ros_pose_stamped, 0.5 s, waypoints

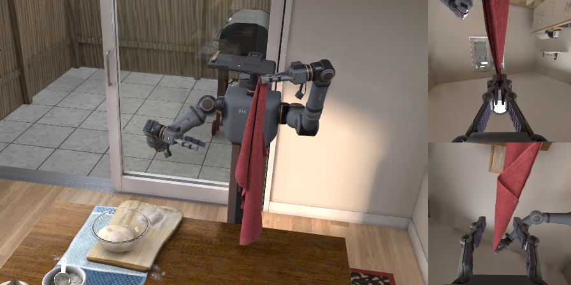R 534 -186 458, 31 95 -9, -94 29 -21, 58. L 565 67 783, 31 -94 -14, 95 31 0, 2. Camera 2259 110 1376, -88 -12 -46, -15 99 4
right_pose: {position: {x: 0.5341, y: -0.1859, z: 0.4576}, orientation: {x: -0.493, y: 0.548, z: 0.338, w: 0.585}}
right_gripper: {position: 0.0578}
left_pose: {position: {x: 0.5647, y: 0.0669, z: 0.7830}, orientation: {x: 0.443, y: 0.610, z: -0.385, w: 0.532}}
left_gripper: {position: 0.0023}

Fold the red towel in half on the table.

right_pose: {position: {x: 0.5338, y: -0.1863, z: 0.4464}, orientation: {x: -0.493, y: 0.548, z: 0.338, w: 0.585}}
left_pose: {position: {x: 0.5639, y: 0.0664, z: 0.7819}, orientation: {x: 0.441, y: 0.610, z: -0.385, w: 0.533}}
left_gripper: {position: 0.0000}
